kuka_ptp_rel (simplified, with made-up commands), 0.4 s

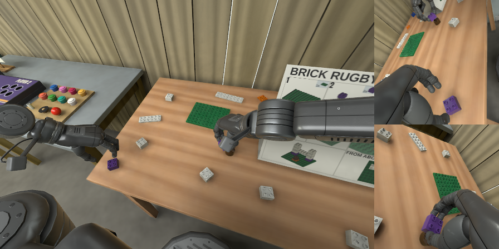R joints 119 12 -118 107 71 -35 54, 443 93 65, 0 0 -100, 56 83 -1, 26, tips 16 28 124, 24 69 125, 7 69 125, -10 43 56, -22 42 51. L joints 82 130 -88 131 123 -50 -57, 228 422 76, 0 0 -100, -74 67 0, 48, tips 15 -16 124, 24 -79 125, 6 -79 125, -10 -40 66, -21 -39 60. Torso joints 184. Base. Camera 145 42 502, 55 35 -76, 46 -88 -7

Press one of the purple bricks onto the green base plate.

R: PTP_REL {A1 -2.72, A2 -6.82, A3 2.24, A4 -9.34, A5 -3.43, A6 -9.89, A7 15.30}
R: GRIP(11.0)
R: SET_thumb({thumb_x 0.1, thumb_y 2.1, thumb_z -1.2})
R: SET_index({index_x -0.6, index_y -0.4, index_z -0.2})
R: SET_middle({middle_x -0.5, middle_y -1.8, middle_z -0.9})
L: PTP_REL {A1 0.03, A2 -0.18, A3 -1.97, A4 -0.20, A5 -0.59, A6 1.26, A7 -1.08}
L: GRIP(48.8)
